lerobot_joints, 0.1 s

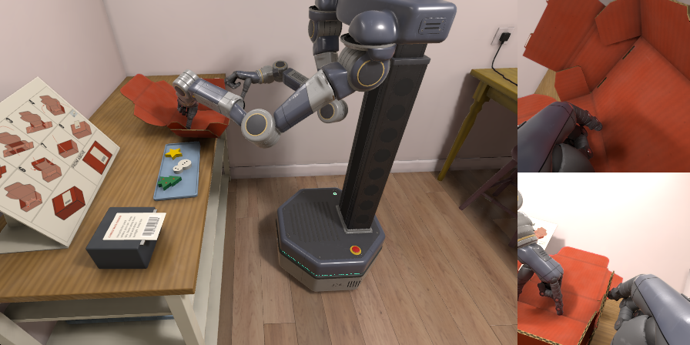R joints 83 -27 -40 123 59 -66 -51, 446 -208 830, 64 40 -66, 75 -13 65, 66, tips 15 -6 125, 15 106 123, 6 44 75, -10 41 66, -21 40 59. L joints 3 61 -53 55 68 -64 -61, 603 -69 775, 28 -2 -96, 0 100 -2, 68, tips 15 11 123, 15 -99 126, 7 -44 74, -10 -40 66, -21 -39 59. Torso joints 450. Base. Camera 364 918 1310, -2 -78 -63, -100 4 -2
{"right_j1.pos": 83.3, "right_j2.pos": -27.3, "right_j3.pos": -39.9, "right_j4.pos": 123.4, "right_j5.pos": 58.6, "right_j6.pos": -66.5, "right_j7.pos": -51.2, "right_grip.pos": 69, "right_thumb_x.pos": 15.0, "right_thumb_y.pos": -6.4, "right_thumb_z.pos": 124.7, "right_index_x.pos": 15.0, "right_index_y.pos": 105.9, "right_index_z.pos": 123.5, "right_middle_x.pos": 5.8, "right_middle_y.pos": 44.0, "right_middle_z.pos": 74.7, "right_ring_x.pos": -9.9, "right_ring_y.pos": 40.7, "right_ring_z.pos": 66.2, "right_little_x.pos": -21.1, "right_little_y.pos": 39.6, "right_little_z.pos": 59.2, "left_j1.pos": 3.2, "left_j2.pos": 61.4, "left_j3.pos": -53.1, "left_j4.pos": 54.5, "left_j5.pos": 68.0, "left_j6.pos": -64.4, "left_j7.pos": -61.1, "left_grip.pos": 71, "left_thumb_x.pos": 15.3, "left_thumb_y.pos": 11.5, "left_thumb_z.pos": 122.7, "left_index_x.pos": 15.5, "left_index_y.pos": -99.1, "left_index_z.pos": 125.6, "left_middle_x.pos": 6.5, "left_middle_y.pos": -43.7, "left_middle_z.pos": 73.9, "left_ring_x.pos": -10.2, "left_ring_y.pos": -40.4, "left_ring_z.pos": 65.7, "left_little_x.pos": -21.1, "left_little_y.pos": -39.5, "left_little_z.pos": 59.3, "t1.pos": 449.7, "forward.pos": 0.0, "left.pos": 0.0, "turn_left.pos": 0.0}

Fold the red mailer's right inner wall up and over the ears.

{"right_j1.pos": 82.9, "right_j2.pos": -28.8, "right_j3.pos": -39.8, "right_j4.pos": 124.1, "right_j5.pos": 57.8, "right_j6.pos": -65.4, "right_j7.pos": -51.7, "right_grip.pos": 69, "right_thumb_x.pos": 14.9, "right_thumb_y.pos": -6.5, "right_thumb_z.pos": 124.8, "right_index_x.pos": 15.7, "right_index_y.pos": 109.2, "right_index_z.pos": 121.3, "right_middle_x.pos": 5.8, "right_middle_y.pos": 44.1, "right_middle_z.pos": 75.0, "right_ring_x.pos": -9.9, "right_ring_y.pos": 40.8, "right_ring_z.pos": 65.9, "right_little_x.pos": -21.5, "right_little_y.pos": 39.6, "right_little_z.pos": 58.5, "left_j1.pos": 3.8, "left_j2.pos": 61.2, "left_j3.pos": -53.7, "left_j4.pos": 56.2, "left_j5.pos": 66.7, "left_j6.pos": -65.6, "left_j7.pos": -58.3, "left_grip.pos": 63, "left_thumb_x.pos": 19.1, "left_thumb_y.pos": 7.5, "left_thumb_z.pos": 123.7, "left_index_x.pos": 15.5, "left_index_y.pos": -91.1, "left_index_z.pos": 126.6, "left_middle_x.pos": 6.6, "left_middle_y.pos": -43.7, "left_middle_z.pos": 74.0, "left_ring_x.pos": -10.3, "left_ring_y.pos": -40.4, "left_ring_z.pos": 65.4, "left_little_x.pos": -21.4, "left_little_y.pos": -39.6, "left_little_z.pos": 58.8, "t1.pos": 449.2, "forward.pos": -0.1, "left.pos": 0.0, "turn_left.pos": 0.0}
